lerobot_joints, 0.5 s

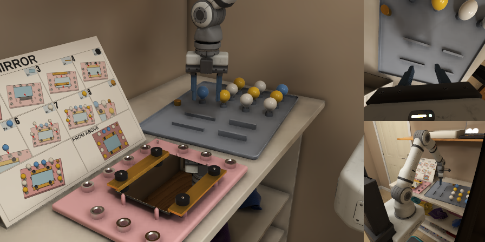R joints 2 33 106 0 41 59, 578 -13 99, 0 0 -100, -87 -49 0, 54. Torso joints 510. Base. Camera 59 841 475, 52 -74 -41, -82 -58 0
{"j1.pos": 1.5, "j2.pos": 32.7, "j3.pos": 106.3, "j4.pos": 0.1, "j5.pos": 41.2, "j6.pos": 59.2, "grip.pos": 49, "t1.pos": 509.9, "forward.pos": 0.0, "left.pos": 0.0, "turn_left.pos": 0.0}

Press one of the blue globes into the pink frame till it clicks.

{"j1.pos": 11.1, "j2.pos": 42.1, "j3.pos": 88.0, "j4.pos": -0.1, "j5.pos": 50.0, "j6.pos": 45.4, "grip.pos": 49, "t1.pos": 509.9, "forward.pos": 0.0, "left.pos": 0.1, "turn_left.pos": 0.0}
